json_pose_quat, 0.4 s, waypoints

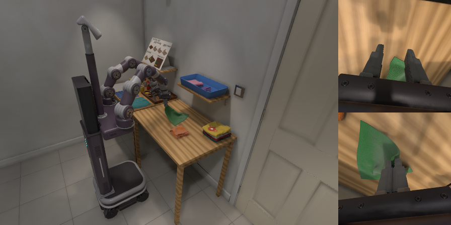R 500 -25 164, 11 -4 -99, -71 70 -10, 4. L 535 190 125, 19 -7 -98, 98 -5 19, 41. Base. Camera -291 -1288 951, 47 72 -50, 84 -54 2
{"right": {"position": [0.500, -0.025, 0.164], "rotation": [0.043, -0.387, 0.920, -0.037], "gripper": 0.004}, "left": {"position": [0.535, 0.190, 0.125], "rotation": [0.090, 0.723, 0.683, 0.043], "gripper": 0.041}, "base": [0.000, 0.000, 0.000]}

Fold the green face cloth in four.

{"right": {"position": [0.495, -0.007, 0.185], "rotation": [0.043, -0.388, 0.919, -0.049], "gripper": 0.000}, "left": {"position": [0.529, 0.200, 0.124], "rotation": [0.078, 0.754, 0.651, 0.031]}}
